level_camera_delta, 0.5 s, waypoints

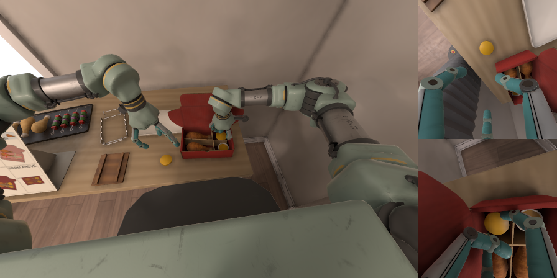R 75 559 426, 13 97 21, -58 24 -78, 50, tips 0 29 102, 31 17 147, -31 18 148. L -185 440 300, 15 99 -9, -9 10 99, 88, tips 0 25 147, 44 -25 147, -70 -41 146. Base. Head -8 56. Camera 628, 0 83 56, 100 0 0

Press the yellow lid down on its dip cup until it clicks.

R500500500500500500480t500500500i491495501m518490499 L500500500500500500501t500500500i501501500m500500500 B500500500 E501500
